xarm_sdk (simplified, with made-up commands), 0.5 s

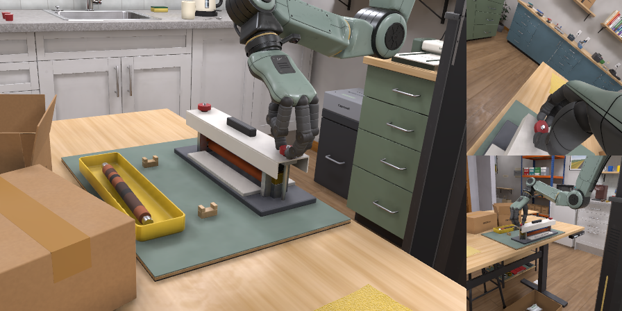R 453 280 126, 0 -1 -100, -35 94 -1, 21, tips 20 36 148, 30 75 149, 8 76 149, -14 49 72. Base. Camera 714 1079 421, -19 -91 -36, -98 18 5
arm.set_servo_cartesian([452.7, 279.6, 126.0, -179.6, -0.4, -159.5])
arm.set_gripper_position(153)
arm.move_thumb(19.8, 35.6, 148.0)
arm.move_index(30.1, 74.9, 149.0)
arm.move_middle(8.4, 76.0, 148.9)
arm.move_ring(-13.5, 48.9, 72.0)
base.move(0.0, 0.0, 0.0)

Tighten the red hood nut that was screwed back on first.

arm.set_servo_cartesian([452.4, 280.6, 126.1, -179.7, 0.1, -204.7])
arm.set_gripper_position(41)
arm.move_thumb(21.3, 53.6, 143.0)
arm.move_index(29.1, 67.7, 147.0)
arm.move_middle(7.4, 68.1, 146.0)
arm.move_ring(-13.6, 50.4, 68.0)
